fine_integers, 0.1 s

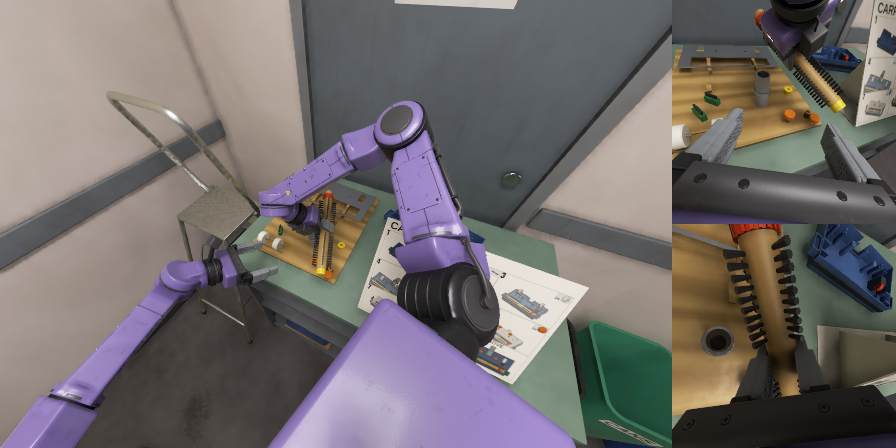R 432 -385 152, -27 -56 -78, -77 -36 52, 29. L 487 -189 157, -21 -90 -38, -98 22 0, 94. Base. Head -49 49. Camera 102 -59 708, 43 -49 -75, -75 -66 0
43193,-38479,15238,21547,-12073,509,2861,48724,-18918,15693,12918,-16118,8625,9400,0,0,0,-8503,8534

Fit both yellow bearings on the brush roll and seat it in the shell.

42362,-38625,15215,21809,-13011,-1831,0,48702,-18919,15704,12917,-16122,8626,9400,-11,0,-1,-8501,8533
